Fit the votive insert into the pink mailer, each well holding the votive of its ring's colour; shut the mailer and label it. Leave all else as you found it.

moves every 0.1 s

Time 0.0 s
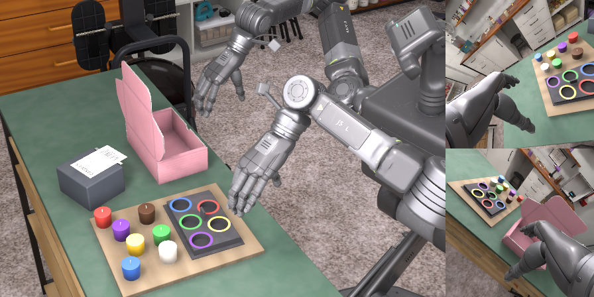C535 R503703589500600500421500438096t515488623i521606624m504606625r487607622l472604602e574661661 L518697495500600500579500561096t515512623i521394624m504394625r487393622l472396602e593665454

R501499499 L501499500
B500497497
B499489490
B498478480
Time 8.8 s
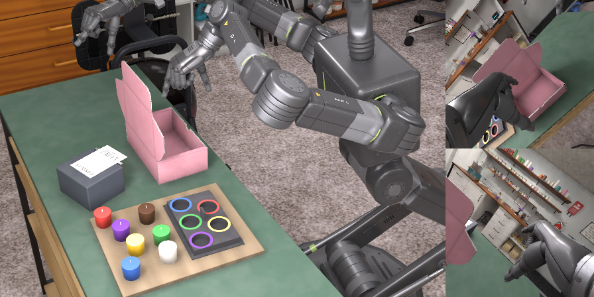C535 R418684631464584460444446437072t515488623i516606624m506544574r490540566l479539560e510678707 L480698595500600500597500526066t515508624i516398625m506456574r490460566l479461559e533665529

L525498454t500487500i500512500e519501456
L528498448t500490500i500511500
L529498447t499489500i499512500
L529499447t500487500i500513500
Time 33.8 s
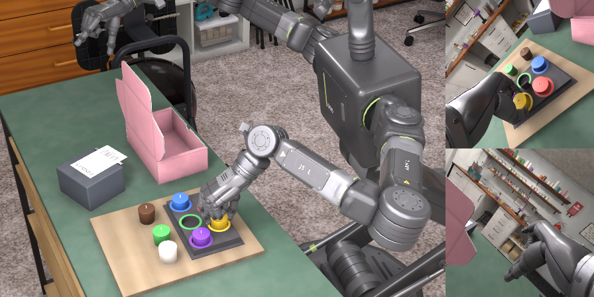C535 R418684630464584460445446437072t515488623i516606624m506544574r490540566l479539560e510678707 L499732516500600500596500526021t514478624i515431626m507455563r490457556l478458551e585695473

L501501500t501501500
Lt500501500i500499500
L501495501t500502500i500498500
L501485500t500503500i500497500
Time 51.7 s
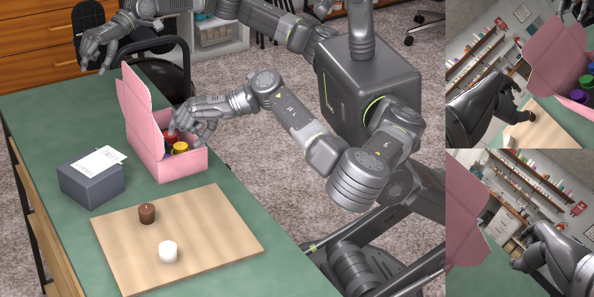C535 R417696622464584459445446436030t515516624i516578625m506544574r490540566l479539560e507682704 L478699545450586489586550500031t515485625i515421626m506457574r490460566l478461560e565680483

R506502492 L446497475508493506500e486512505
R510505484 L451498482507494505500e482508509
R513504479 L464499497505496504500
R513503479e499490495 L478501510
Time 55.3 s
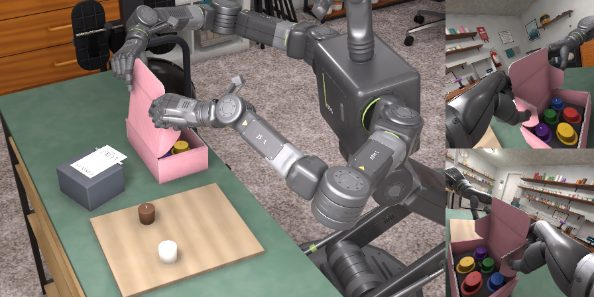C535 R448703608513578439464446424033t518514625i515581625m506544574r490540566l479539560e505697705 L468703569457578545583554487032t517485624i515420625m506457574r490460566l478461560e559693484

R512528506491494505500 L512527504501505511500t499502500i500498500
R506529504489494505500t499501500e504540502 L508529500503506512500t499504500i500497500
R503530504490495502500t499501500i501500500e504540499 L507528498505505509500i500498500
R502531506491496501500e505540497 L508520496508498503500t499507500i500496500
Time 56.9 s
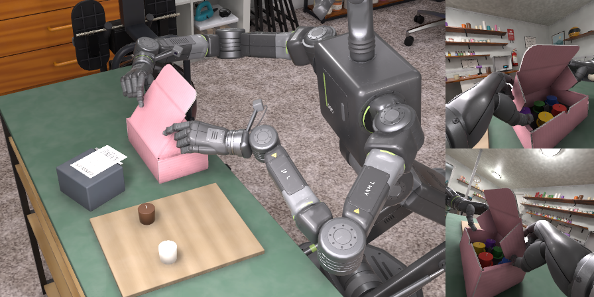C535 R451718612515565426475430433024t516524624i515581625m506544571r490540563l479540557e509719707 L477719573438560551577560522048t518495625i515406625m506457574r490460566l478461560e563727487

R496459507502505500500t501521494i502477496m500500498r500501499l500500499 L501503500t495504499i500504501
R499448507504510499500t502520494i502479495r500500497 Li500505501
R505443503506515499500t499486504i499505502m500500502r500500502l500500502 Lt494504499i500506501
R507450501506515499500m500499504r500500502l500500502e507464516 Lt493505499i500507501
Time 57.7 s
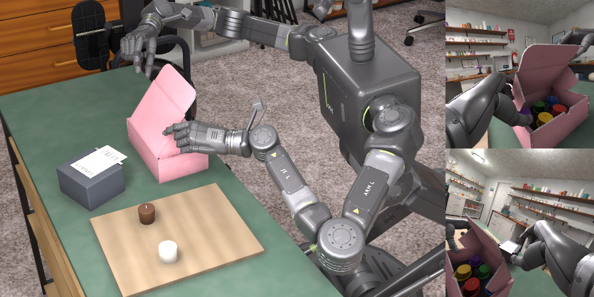C535 R450694615502571429460436435019t515523625i515570625m506543574r490540566l479539559e511704713 L477719573438560551577560522049t517495625i515407625m506457574r490460566l478461560e562727487

Li501508501
Lt491507498i501509501
L501499499500500500500
hold
Lt491506498
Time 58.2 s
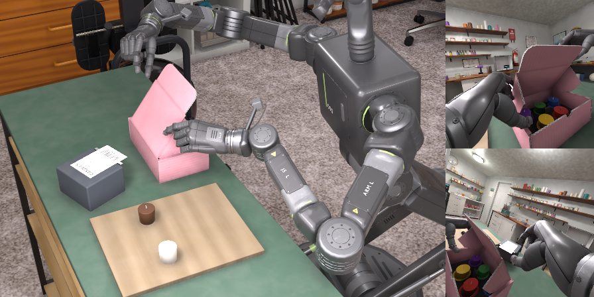C535 R450694615502571429461436434019t515523625i515571625m506543574r490540566l479539559e511705713 L477718573438560551577560523050t514499624i515411626m506457574r490460566l478461560e562727488

hold
Lt494503499
R502494499501502500500 L502503499
R504480499503506499500 L502507499498502500500t494502500i500504500
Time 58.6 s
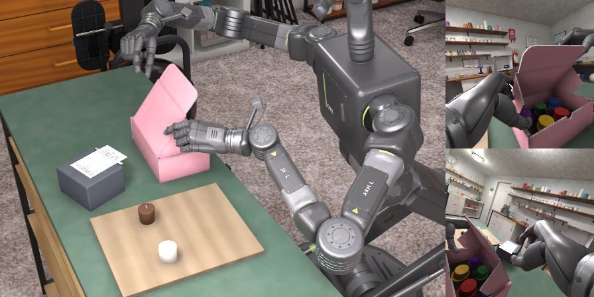C535 R451693615501571430460436434019t515523625i515571625m506543574r490540566l479539559e511704713 L477718573438560551577560523050t514499624i515411626m506457574r490460566l478461560e562727488

R507468496505511499500 L503509499
R511466489507516499500 L502509499t494501499i500504500
R515474479507518499500 Lt494502499
R517485469507519499500
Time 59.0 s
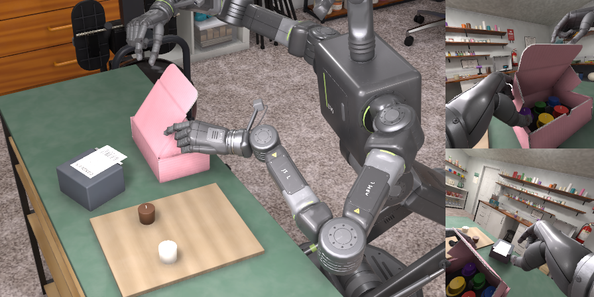C535 R454682611489577437446442439019t515523625i515571625m506543574r490540566l479539559e512693714 L477719573438560551577560522048t515495624i515408625m506457574r490460566l478461560e563727487

R519494462507519498500
R520498459508519498500e491466480
R522499458507519499500e488465471 Lt493505498
R525500458507519499500
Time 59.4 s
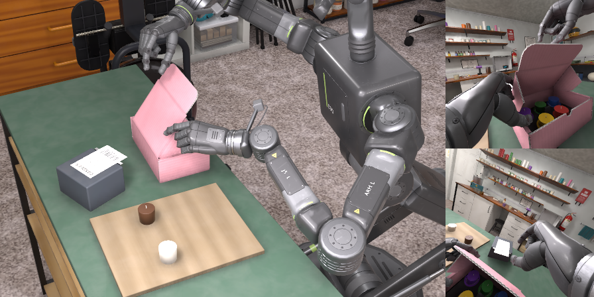C535 R461682596477583450431449449019t515523625i515571625m506543574r490540566l479539559e509681707 L477719573438560551577560522047t516495624i515408625m506457574r490460566l478461560e563727487

R529502458506518499500t500497500i500502500 Lt492506498
R531504461505514499500
R528504469503510500500i500502500 Li500507500
R518502483 Lt492506499
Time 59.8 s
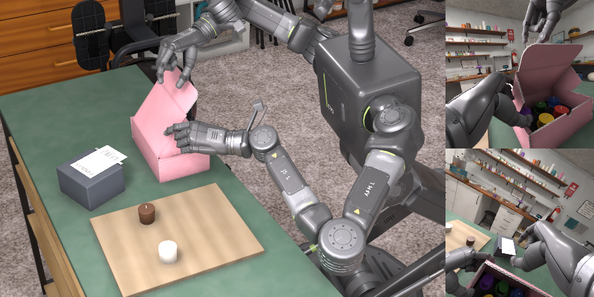C535 R472684582469586459422453458023t515520625i515573626m506543574r490540566l479539559e504671692 L477719573439560551577560522047t517495624i515409625m506457574r490460566l478461560e563727487

hold
Lt492505499
Li500507501
Lt493505498
hold
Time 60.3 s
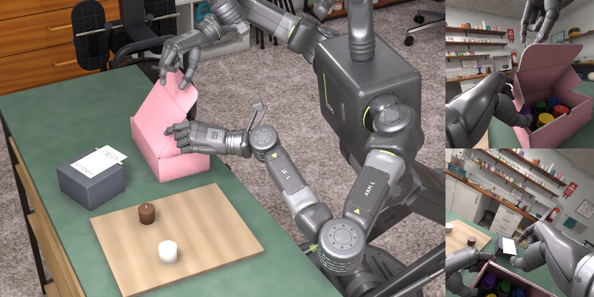C535 R473684582469586460422453459023t515520625i515573626m506543574r490540566l479539559e503670690 L477719573438560551577560522046t517494623i515409625m506457574r490460566l478461560e563727487

Lt494505499
R500500500 Lt494506499i499508501
Lt495506499
hold
Lt495505499
Lt496505499
Lt496507499i500506500
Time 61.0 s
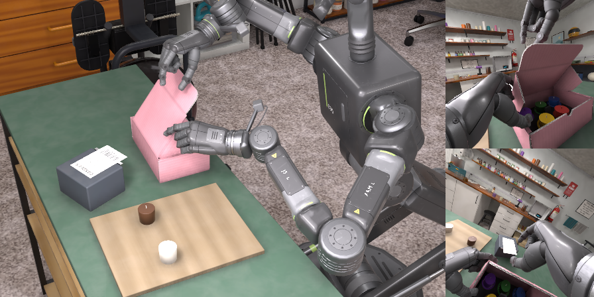C535 R472684582469586460422453459023t515520625i515573626m506543574r490540566l479539559e503670690 L477719573438560551577560521046t518494623i515409626m506457574r490460566l478461560e563727487

R508502504499502502500 L501506501499503499500t498508499i500505500
R518506508498505504500e503498506 L500505503499506499500
R525512511497505506500e504499508 L500504503
R524515511497503507500 Lt498509499i500504501
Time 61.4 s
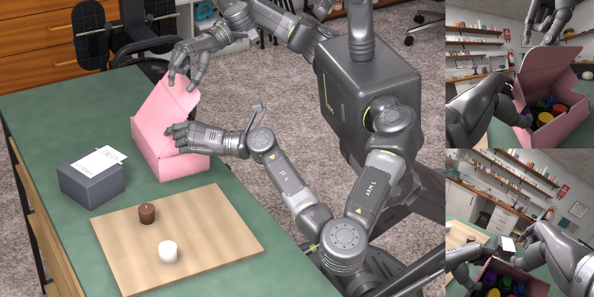C535 R478687585462583459423447464022t515521625i515573626m506543574r490540566l479539559e504670692 L477719573441561553578560517046t519495623i515411625m506457574r490460566l478461560e563726486

R521518510497501507500
R517519508498500505500 L501504502t499509499i501500500
R512521506498500503500 Lt499509499i500496500
R508522504 L501503501500501501500t499510499i500495499
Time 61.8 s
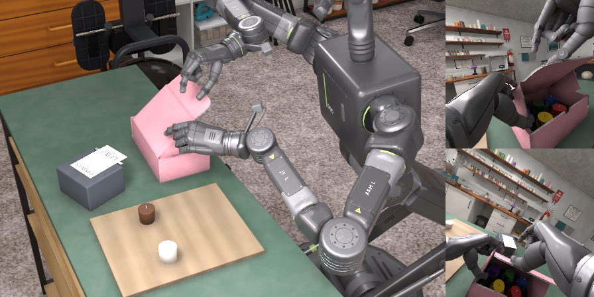C535 R484694588457579456426441466020t515523624i515573626m506543574r490540566l479539559e504674694 L477719574442561553578560517048t521497623i515410626m506457574r490460566l478461560e563726486

R504523502
R500524499501500500500t500495500 Lt499509499
R495526497501500501500t499492500e494513498 Lt498509498i500499500
R491524496500500503500t498490501 Lt498510498
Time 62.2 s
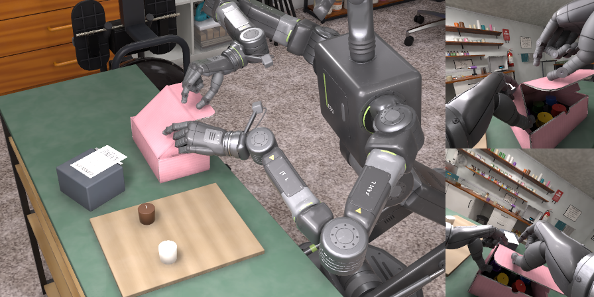C535 R484702587456578456427440466016t517528623i515573626m506543574r490540566l479539559e502678694 L477719574442561554578560517051t522499623i515407625m506457574r490460566l478461560e563726486

R488521494499500504500t498487502
R485518493498500504500t497487502
R491508496t497488502 Lt497510498
R502495501500500499500t497491501 Lt496510498
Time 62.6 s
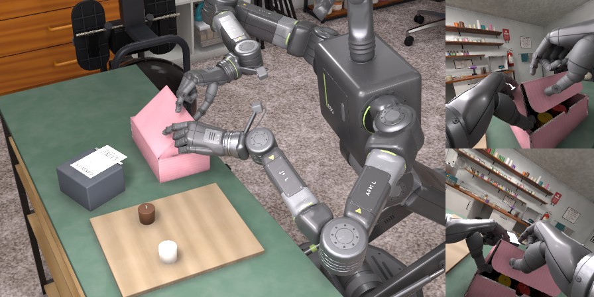C535 R480706586453576455429437467029t515514625i515573626m506543574r490540566l479539559e500683693 L477719574442561554578560517053t523500623i515407625m506457574r490460566l478461560e563726486

R509481504501500498500 L502500500
R509476504502500498500t498500500e506481503 L503496501499500500500t494509498
R506480502t498502500e505483503 L505490501
R503487501t499504500 L507484501t494510498i500498500
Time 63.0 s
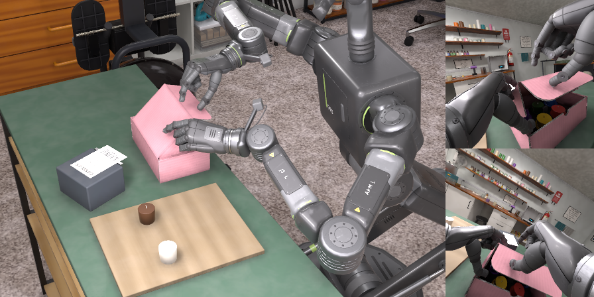C535 R483699587455578456428440466029t514515625i515573626m506543574r490540566l479539559e502678694 L478717574442561554579560517060t518507621i515407625m506457574r490460566l478461560e562725486

R502494500500500500500t499504500 L510483498499501502500t495507498i500497500
Rt500504500 L511487496498502503500t497496502i500498500
R501500501t500503500 L508495493t499495504i500496500
R502502501t501503500 L504502492t500494504
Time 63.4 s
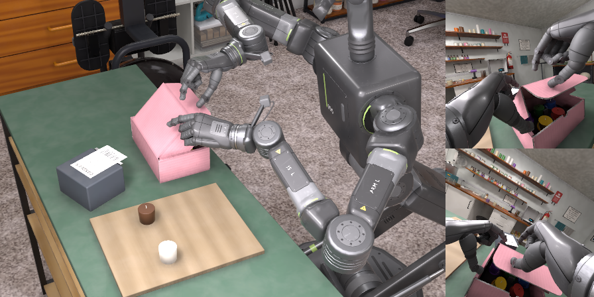C535 R483698587455578456428440466024t514519625i515573626m506543574r490540566l479539559e503677694 L481713572441561553577562514063t515507623i515403625m506457574r490460566l478461560e565722484

R501508500t501502499 L500510494
R500514500 L500514497
R498520499499500501500 L500513499
R496524499499500503500t501499500
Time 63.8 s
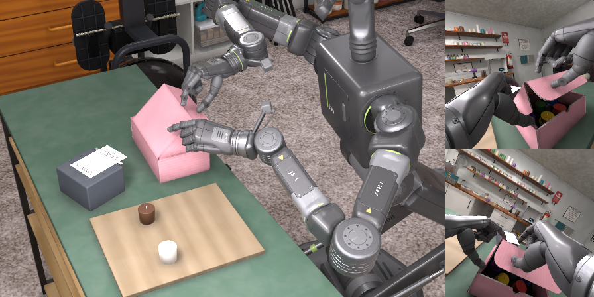C535 R483704587455577456428439467021t514522624i515573626m506543574r490540566l479539559e502680694 L482716570441560554577562514056t520500625i515401625m506457574r490460566l478461560e568723483

R494525498498500505500 Lt495504499
R493525498497500506500t502498501e494521497 Lt493506498
R494518498497500505500e496515497 Lt492508498
R496510499t502498501 Lt491509498
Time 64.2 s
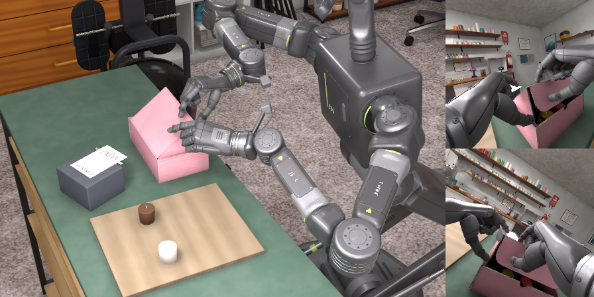C535 R481711586450573454432433468023t515520624i515573626m506543574r490540566l479539559e500687693 L481717571442561554578561514053t520497625i515401625m506457574r490460566l478461560e568724483

Lt490512498
Lt489513497
Rt501500500 Lt488514496
R498501500 Lt488516496
R495505500499498502500t501501500 Lt487517495
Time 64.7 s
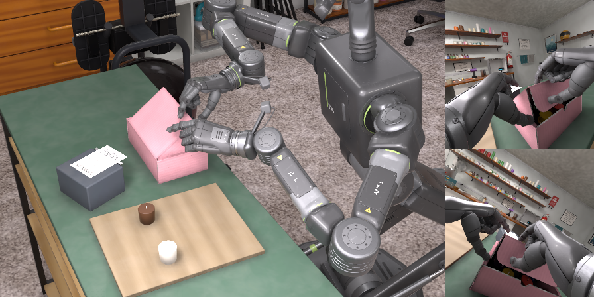C535 R481712586450573453433433469024t516520624i515573626m506543574r490540566l479539559e500687693 L481716571442560554577562515054t519498626i515401625m506457574r490460566l478461560e568724483

R493509500498496503500 L498507501499500501500t487518495
R494512500t500501500 Lt486519494
R496512501t499501500 Lt487519493
R498512500502500496500t498501500
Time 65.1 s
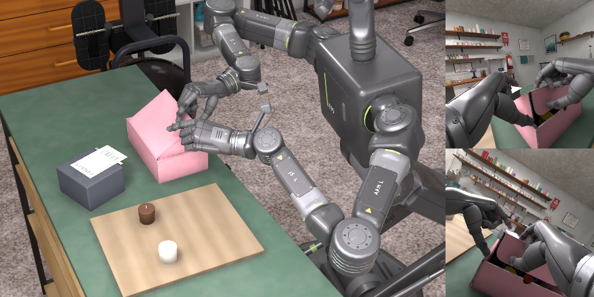C535 R480715586450571450435431467024t517520624i515574626m506543574r490540566l479539559e500691695 L481716571441560554577562514057t516501625i515401625m506457574r490460566l478461560e568724483

R498510500504500493500 L499509501t487519493
R497507500t497501500 Lt487520493
hold
Rt497502500i500497500 Lt487521492
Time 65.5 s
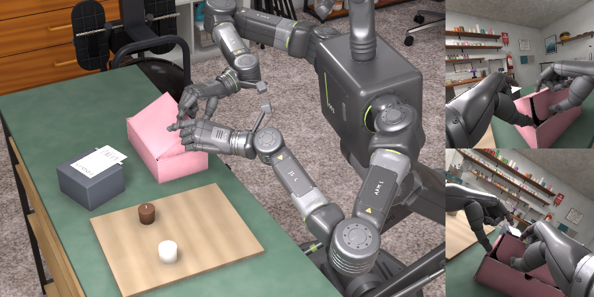C535 R480717587454575452432436465025t517519625i515575626m506543573r490540566l479539559e500691695 L481716571441560554577562514057t516501626i515401625m506457574r490460566l478461560e568724483

Rt496503499m500501502 Lt487522491
Rt496501499i500498499 Lt487523491
R498503500502500497500i500499499
R500504501503500493500 Lt487521491
R503504503506500489500t497502500m500501503e502486502 Lt487520491
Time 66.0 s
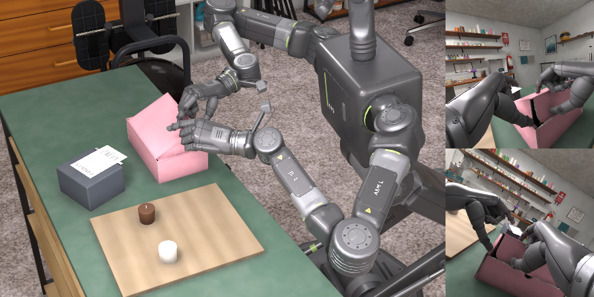C535 R481718587457577454429439464027t515518624i515576625m506543574r490540566l479539559e500690695 L481716571441560554577562515058t516502625i515401625m506457574r490460566l478461560e568724483

R505504505508500485500t498501500i500499500m500501502e504480501 Lt487519492e501503500
R507507505509500483500t501504500i500495500m500500499e504480499 Lt487515493
R507511504508500484500t502499500i500498500m500500499 Lt487514493
R505516503506500488500i500497500 L499505502t491510495
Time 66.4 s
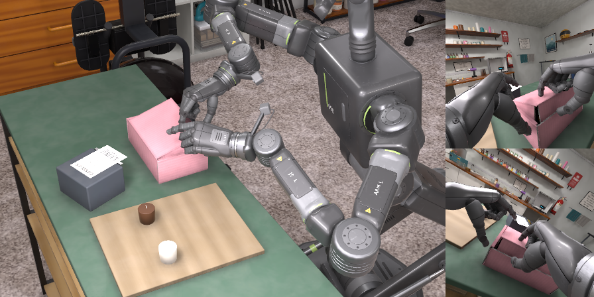C535 R483721588473589462419458459025t514520624i515577625m506544574r490540566l479539559e501684695 L481718570442561554578561514072t504516619i515401625m506457574r490460566l478461560e568724483

R503517501504500492500i500497500 L501492501t508492504
R502513501 L502490500t512488506
R501507501i500496500
R499496503i500495500
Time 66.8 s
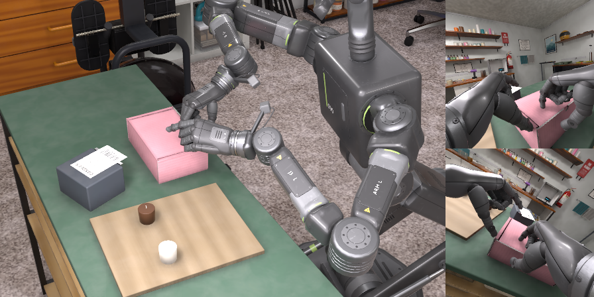C535 R484726589479592466417465457028t515518624i515578625m506544574r490540566l479539559e501685694 L481716571441560554577562514063t513507624i515401625m506457574r490460566l478461560e568723483

R497486507t500501500i500496500 Lt503497501
R488477515499500497500t500504500i500494500 Lt502497501
R478472523499499493500i500494500
R468475531498499489500t500504500 Lt501497500
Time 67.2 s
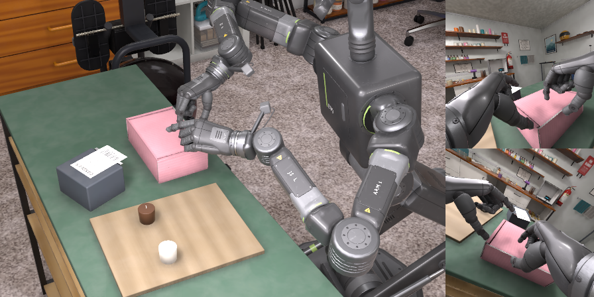C535 R480720594483592465415469457022t515521624i515571626m506544574r490540566l479539559e505682701 L481716570441560554577562514061t514505624i515401625m506457574r490460566l478461560e568723483

R461480534497499486500t500504500i500496500e520497530
R457484536496498484500
R457485535496498484500t501500500i500498500 Lt500501500
R458486535497498484500t501505499i501492498m500500499r500500499
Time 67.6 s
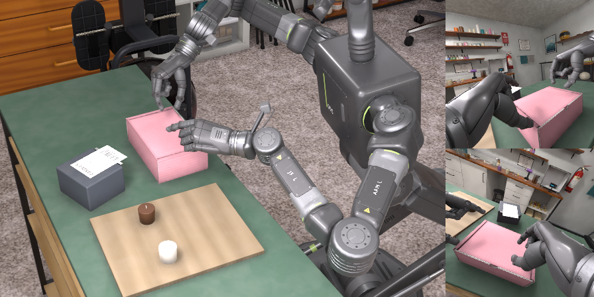C535 R465713607503592461411484456016t515524624i515568626m506544574r490540566l479539559e511683711 L481716571441561554577562514059t515503624i515401625m506457574r490460566l478461560e568723483

R461487533497498485500t500502500i500499500m500499500r500500501 Lt500502500
R468490527498498487500t500504499i500497499m500500499r499500500
R476492520498499491500t499500501i499504501m500500501r500500501
R487495511499499495500 Lt500502500
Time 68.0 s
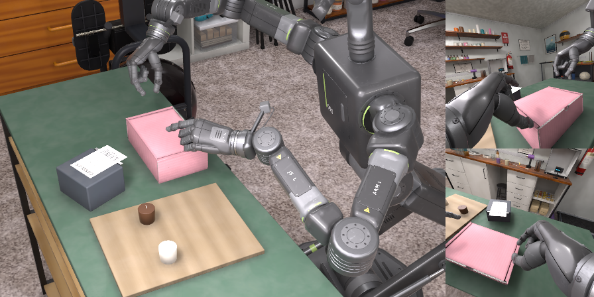C535 R452709618520589458411498455011t515528624i515564625m506544574r490540566l479539559e511685711 L481716571441561554577562514059t515503625i515401625m506457574r490460566l478461560e568723483

R496497504500500498500
Lt500503500
hold
Lt500503499
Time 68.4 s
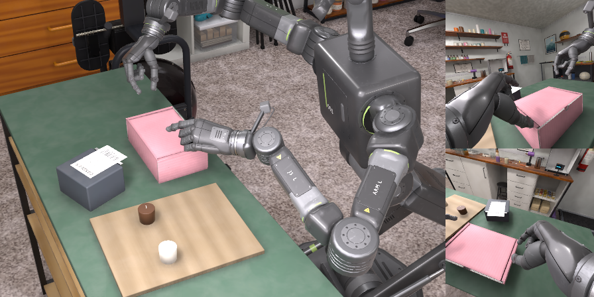C535 R451708619521588458411500455014t515527625i515567626m506544575r490540566l479539559e510685710 L481716571441561554577562514060t515504625i515401625m506457574r490460566l478461560e568723483

Lt500503499
hold
Li500501500
L502493498499497500500t500495500i500507500
L503485493498494499500t500489500i500512500
L502474489495489498500i500511500
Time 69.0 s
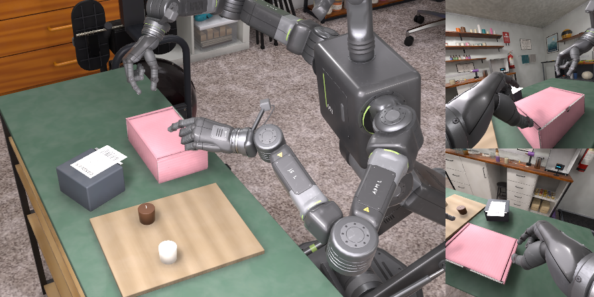C535 R451708619521588458411500455014t515527625i515567626m506544575r490540566l479539559e510685710 L481714570440562551577562516052t515500625i515409626m506457574r490460566l478461560e567722483

L500468486493485497500t500490500i500511500e481472503
L492474491492483496500t500490500i500512500
L483487498492482495500t500490500i500511500
L475498504491482495500t500491500i500512500
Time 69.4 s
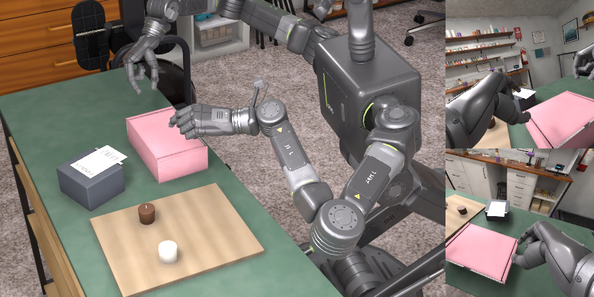C535 R451708619521588458411500455014t515527625i515567626m506544575r490540566l479539559e510685710 L478705565435569532576560526032t515487625i515423626m506457574r490460566l478461560e557713487

L472502507491482495500t500491500i500506500
L471503508491481496500t500491500i500506500
L472503509491481496500t500500499i500504499e460486541
L473503509491481496500t501490497i502516496m500500499r500500498l501500498e465485542
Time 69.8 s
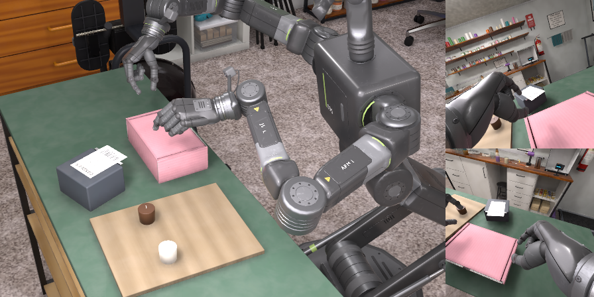C535 R451708619521588458411500455014t515527625i515567626m506544575r490540566l479539559e510685710 L466707567434575507572559537019t515478625i515431625m506457574r490460566l478461560e540709501

L472503508491481496500t500497500i500502500m500500501r501500500l501500500e468485543
L471504508491482496500t501492499i501505499m500499500l500500499
L471504508491482495500t499504501i499493502m500500501r500500501l500500501
L471503508492482495500t499501501
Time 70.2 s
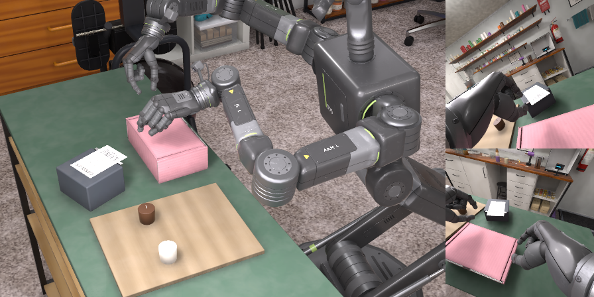C535 R451708619521588458411500455014t515527625i515567626m506544575r490540566l479539559e510685710 L455709570440578482565560547011t516472624i516437624m506456574r491460566l479461559e529704518

L471503508492482496500i499496501
L471504507491482496500t500499500
L471504507491482496500e488486555
L477507505493486497500e492485546
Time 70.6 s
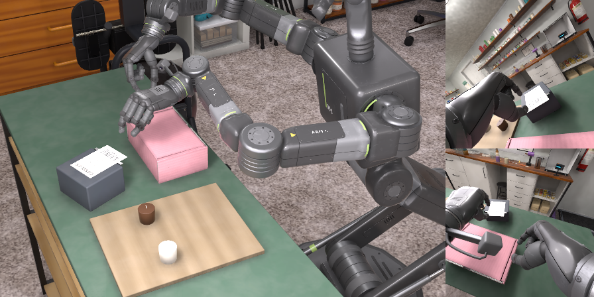C535 R451708619521588458411500455014t515527625i515567626m506544575r490540566l479539559e510685710 L443711572453578460556562555014t515474624i515433625m506457575r490460566l479461560e522700538

L486510503496491499500e496492531
L494510500498496500500e498500515
L499506499
L501501498500500500500
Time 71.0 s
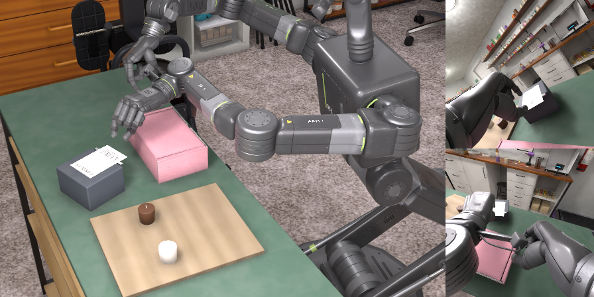C535 R451708619521588458411500455014t515527625i515567626m506544575r490540566l479539559e510685710 L439714573457577453552564557014t515474624i515433625m506457575r490460566l479461560e521698546

hold
hold
hold
R493499515 L499508498
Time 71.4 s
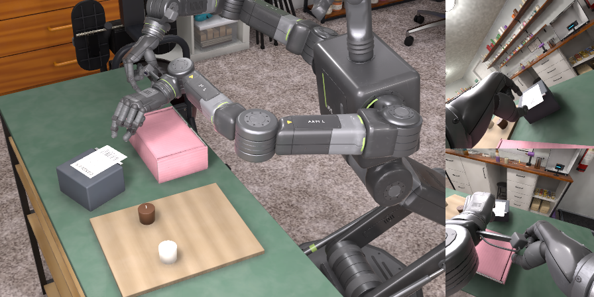C535 R451708619521588458411500455014t515527625i515567626m506544575r490540566l479539559e510685710 L440714573457577453553563557014t515474624i515433625m506457575r490460566l479461560e521698546

R485499530e506502508 L496518496
R482499537 L494525493
R486499530 L493524492t500498500i500503500
R493499517 L492516489t500496500i500505500
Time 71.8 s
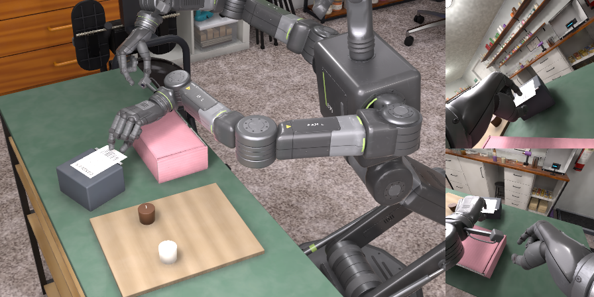C535 R444708631521588458411500455014t515527625i515567626m506544575r490540566l479539559e513686713 L437723571457577453553563557012t515473624i515434625m506457574r490460566l479461560e522702546

L492507488t500496500i500505500
R501498500 L495500491t500496500i501505500
Lt500496500i500503500
Lt500496500i500499500
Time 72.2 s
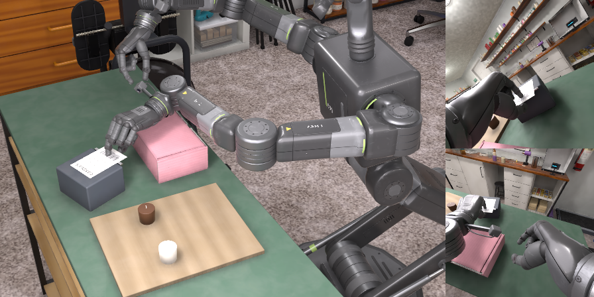C535 R444708632521588458411500455014t515527625i515567626m506544575r490540566l479539559e513686714 L435724568457577453553564557005t515468624i516439626m506457574r490460566l479461560e522703545

Lt500496500
Lt500496500
L501498498t500496500
L499490496t500495500
L496480493t500499500i500501500
